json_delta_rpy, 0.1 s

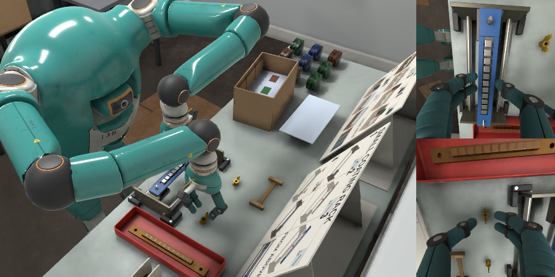R 497 -94 46, 0 -2 -100, -100 1 0, 30, tips 0 -24 145, 12 23 146, -12 23 147. L 371 -19 69, 0 1 -100, 100 -1 0, 30, tips 0 25 146, 12 -22 147, -12 -22 146. Base. Camera 867 -608 858, -42 61 -68, 83 56 -1

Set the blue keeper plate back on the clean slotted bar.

{"left": {"position": {"x": 6.4, "y": 3.5, "z": 7.5}, "grip": 0.31}}
